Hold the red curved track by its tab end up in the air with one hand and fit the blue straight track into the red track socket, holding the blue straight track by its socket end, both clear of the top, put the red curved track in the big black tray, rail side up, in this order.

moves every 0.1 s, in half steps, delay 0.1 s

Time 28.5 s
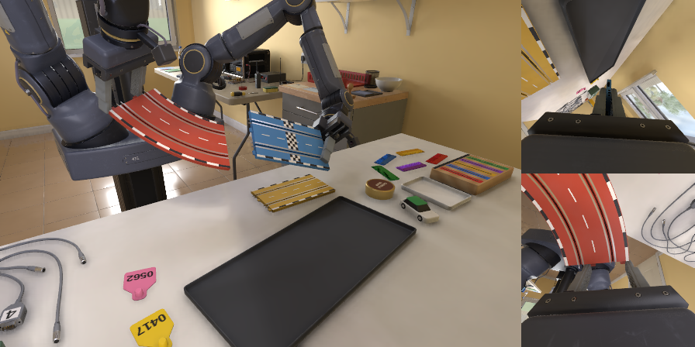C526 R434530392464585539452519414062e386457401 L534573415470536412555431453008e524487503

R496496499500502500500
hold
hold
L481510496497500495500
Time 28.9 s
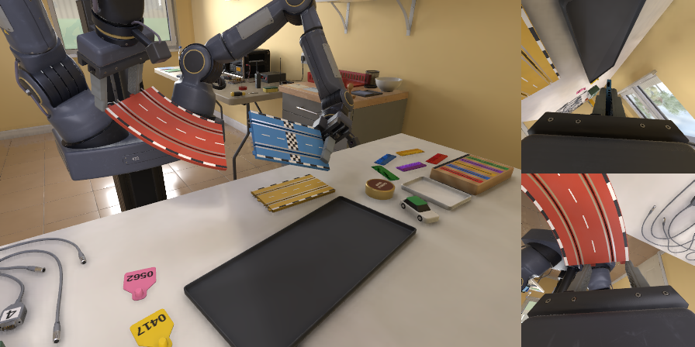C526 R433530392464585539451519415062e386457401 L534573415470536412555431453008e524487503

L465520491494502491500
L455520489494502491500
L456514486496502493500
L465504487497500496500
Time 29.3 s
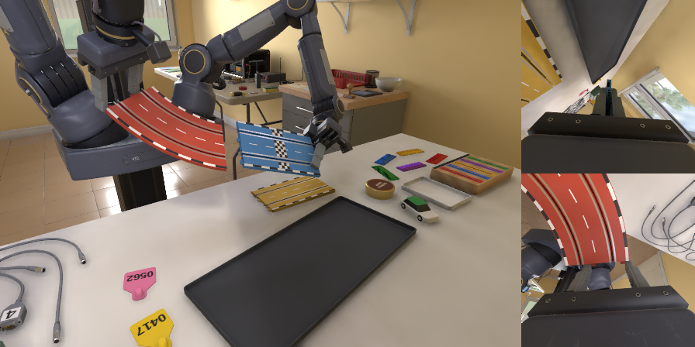C526 R434530392464585539451519415062e386457401 L527576413471534411550426455008e526489503

L474496491
L485494497
hold
hold
